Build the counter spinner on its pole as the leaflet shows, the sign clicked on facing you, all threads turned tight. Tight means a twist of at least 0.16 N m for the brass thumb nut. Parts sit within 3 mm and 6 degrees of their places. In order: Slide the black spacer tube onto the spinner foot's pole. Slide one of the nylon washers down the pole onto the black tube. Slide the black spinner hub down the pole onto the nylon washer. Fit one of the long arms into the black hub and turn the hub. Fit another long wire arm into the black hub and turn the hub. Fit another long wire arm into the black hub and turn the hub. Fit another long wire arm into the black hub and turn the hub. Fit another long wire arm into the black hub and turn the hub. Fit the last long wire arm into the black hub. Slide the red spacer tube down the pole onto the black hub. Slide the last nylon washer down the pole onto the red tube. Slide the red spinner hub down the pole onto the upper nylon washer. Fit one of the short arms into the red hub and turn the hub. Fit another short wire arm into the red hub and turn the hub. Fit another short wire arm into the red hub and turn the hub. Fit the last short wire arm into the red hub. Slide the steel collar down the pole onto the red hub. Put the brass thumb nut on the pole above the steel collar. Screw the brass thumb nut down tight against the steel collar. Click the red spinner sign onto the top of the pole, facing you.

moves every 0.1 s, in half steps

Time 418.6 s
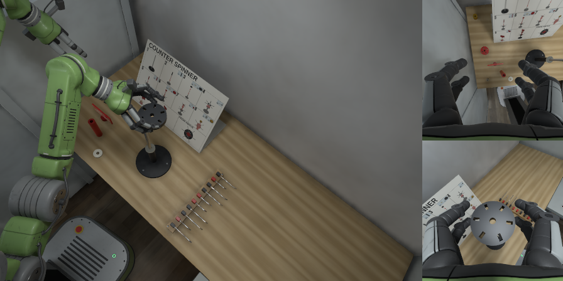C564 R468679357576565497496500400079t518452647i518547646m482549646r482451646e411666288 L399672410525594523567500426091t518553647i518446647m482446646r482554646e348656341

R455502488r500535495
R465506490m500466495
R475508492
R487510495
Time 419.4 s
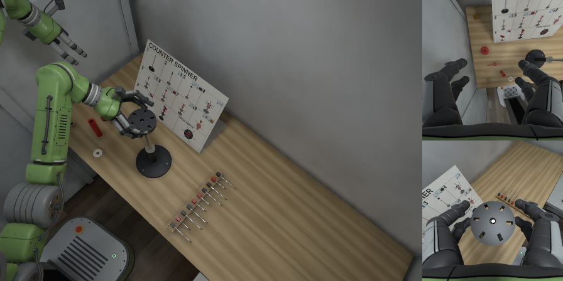C564 R461686356576565496496500400079t518452647i518547646m482549646r482451646e407669284 L399672410525594523567500426091t518553647i518446647m482446646r482554646e348656341

R499534497r500537494
R500542496
R500554496
R499574497m500464494
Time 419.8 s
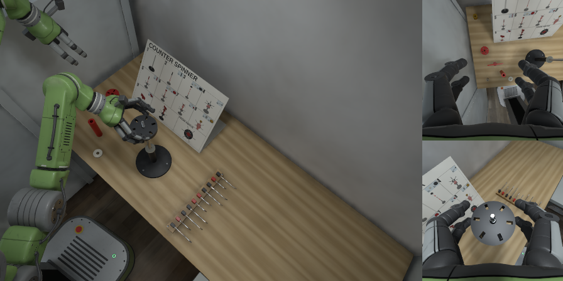C564 R461694355576565497495500400079t518452647i518547646m482549646r482452646e407673283 L399672410525594523567500426091t518553647i518446647m482446646r482554646e348656341

R499588497
R499600497
R499602497m500463494r500537494
R499602497
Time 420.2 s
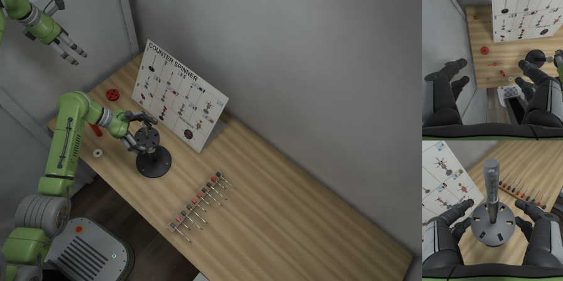C564 R461718355576565496495500400079t518452647i518547646m482549646r482451646e407682281 L399672410525594523567500426091t518553647i518446647m482446646r482554646e348656341

R499596497
R499576497r500538493
R499554497
R497532497m500462493
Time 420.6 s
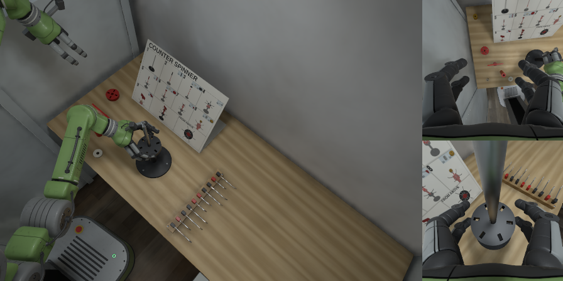C564 R461733355576565496495500400079t518452647i518547646m482549646r482452646e407688281 L399672410525594523567500426091t518553647i518446647m482446646r482554646e348656341

R499514497
hold
Rr500538493
Rm500461493
hold
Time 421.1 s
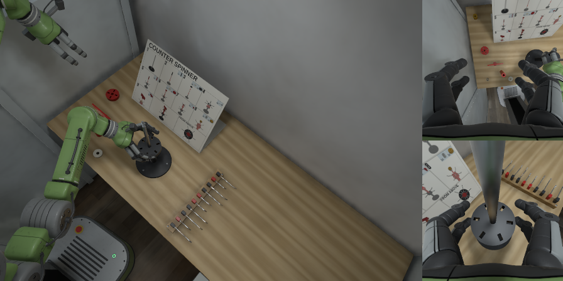C564 R461734355576565497496500400079t518452647i518547646m482549646r482452646e407688280 L399672410525594523567500426091t518553647i518446647m482446646r482554646e348656341

Rr500539493
Rm500499500r500501500
Rt500496501i500504501m500502501r500497501
Rt500487502i500513502m500511502r500489502
Rt500483501i500521501m500518501r500481501
Rt500480499i500521499m500521499r500479499
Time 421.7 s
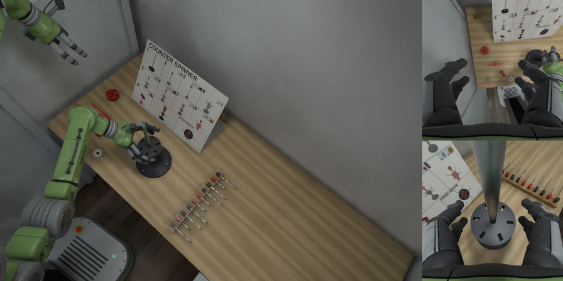C564 R461734355576565497496500400103t518441648i518560648m482560648r482441648e407688280 L399672410525594523567500426091t518553647i518446647m482446646r482554646e348656341

Ri500514498
Rt500491499
Rt500496499
hold
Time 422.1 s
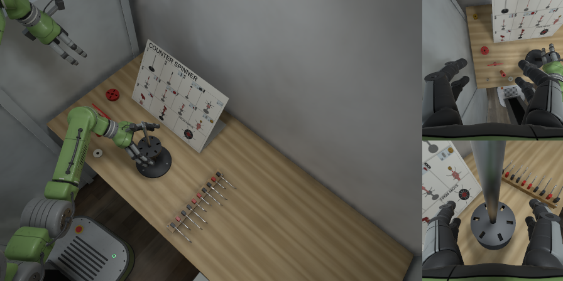C564 R461734355576565497496500400126t518426647i518573646m482574646r482427647e407688280 L399672410525594523567500426091t518553647i518446647m482446646r482554646e348656341

R499498497t500505500i500497500m500497500r500503500 Lt500498500i500502500m500503500r500497500
R499494497t500513500i500491500m500491500r500509500 Lt500492500i500508500m500509500r500491500
R497486497i500488500m500488500r500512500 Lt500489499i500511499m500512500r500488500
R490476498t500510500i500488500m500488500r500511500 Lt500490499i500511499m500512500r500488500
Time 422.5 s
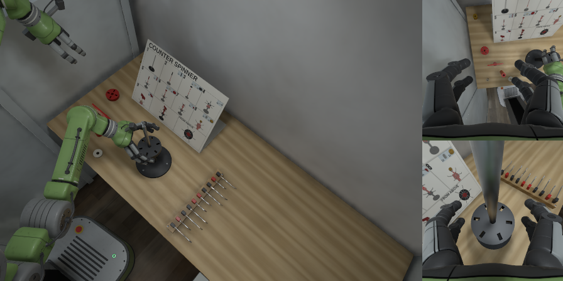C564 R461732355576565497496500400109t518438647i518563647m482563647r482437647e407688280 L399672410525594523567500426074t518545647i518455646m482455646r482545646e348656341

R479470498t500506500i500489500m500489500r500511500 Li500512500m500512500r500488500
R464470494499502502500t500505500i500488500m500489500r500511500 Lt500496500i500512500m500512500r500488500
R449470488498502504500t500504500i500488500m500488500r500511500 Lt500496500i500511500m500510500r500490500
R441474470499506508500t500505500i500488499m500488500r500511500 Lt500492500i500505500m500505500r500495500
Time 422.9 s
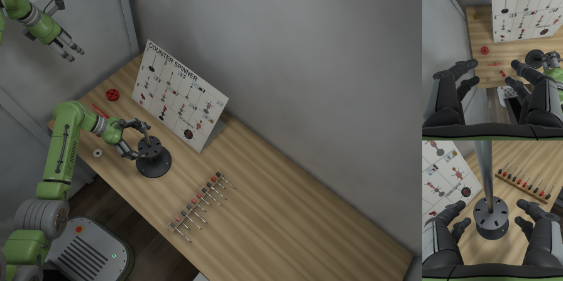C564 R454727354575566497495500400091t518444647i518551647m482552647r482448647e405686279 L399672410525594523567500426058t518540646i518466646m482466647r482533647e348656341

R442480446499512513500t500507500i500488494m500488495r500511495 Lt500497500i500501500m500501500r500499500
R451486424499516519500t500508500i500488489m500488490r500512491 Lt500490499i500514497m500514497r500486497
R464490408498522525500t500509499i500488485m500488484r500512485 Lt500499500i500502500m500502500r500498500
R485498403498526532500t500509495i500489489m500489488r500511488 Lt500496500
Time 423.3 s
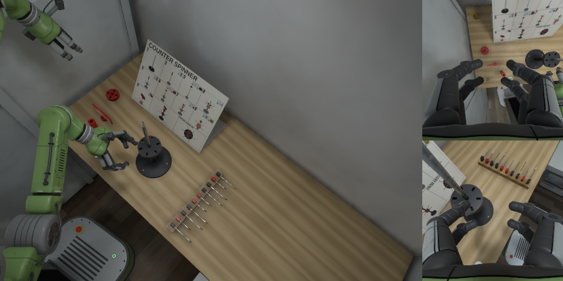C564 R443723337563577488483498401062t518455646i518533634m482533635r482466635e404684269 L399672410525594523567500426042t518532646i518474645m482474646r482525646e348656341

R508504406497530533500t500509492i500490494m500490493r500511492 Lt500499501
R539516421500530532500t500509488i500490498m500490498r500511497 L501500498
R566524434501530530500t500512488i500488500m500488500r500510499
R587534447505526526500t500510492i500488500m500488500r500512500 Lr500501500
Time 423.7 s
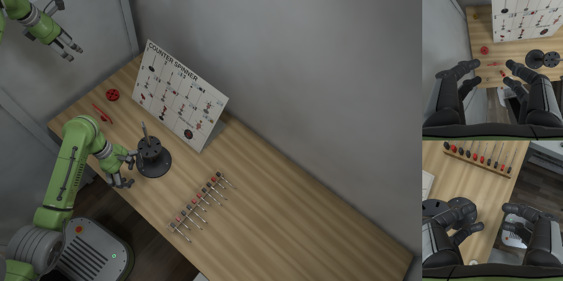C564 R452728322540589478464493407037t518468633i518521631m482521631r482478630e407683261 L399672410525594523567500426044t518530647i518470646m482470646r482529646e348656341

R595540457509522521500t500508496i500495500m500495500r500505500
R597546458512520518500t500506499i500495500m500495500r500505500
R594548454515518517500t500505500m500497500r500504500
R587552447516516513500t500507500
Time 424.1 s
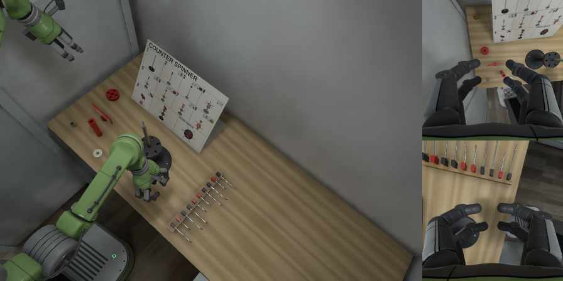C564 R472738313523596482452495412023t518476631i518515631m482515631r482484631e413688261 L399673410525594523567500426044t518530647i518470646m482470646r482530646e348656341

R581556440517514511500t500507500
R574556431519514512500t500507500
R564556422521514513500t500506500
R554558416521514511500t500501499i500498499m500498499r500502499
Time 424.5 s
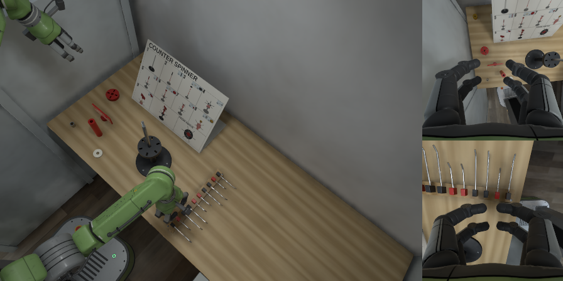C564 R485749301513599492444500417015t518484631i518514631m482514631r482486631e417693256 L399672410525594523567500426044t518530647i518470646m482470646r482530646e348656341

R544558412520512510500t500503498i500494497m500494497r500506497
R534552417516510509500t500501500i500501500m500500499r500499500
R524544426514510508500i500502501m500502501r500498501
R516530446510508506500
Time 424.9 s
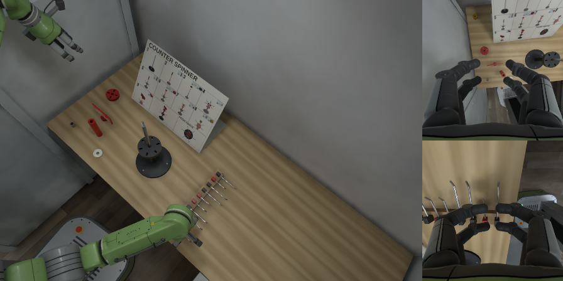C564 R493761282504600505437506423012t518485631i518513630m482513630r482487630e418696251 L399672410525594523567500426044t518530647i518470646m482470646r482530646e348656341

R507516466506504502500
R502506484502502501500
hold
hold
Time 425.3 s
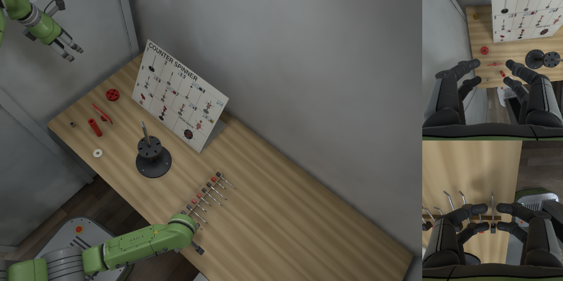C564 R494763279503600506436507424013t518485631i518514631m482514631r482486631e419697250 L399672410525594523567500426044t518530647i518470646m482470646r482530646e348656341

hold
hold
R498504499
R498510499502500501500
R497516501504500502500
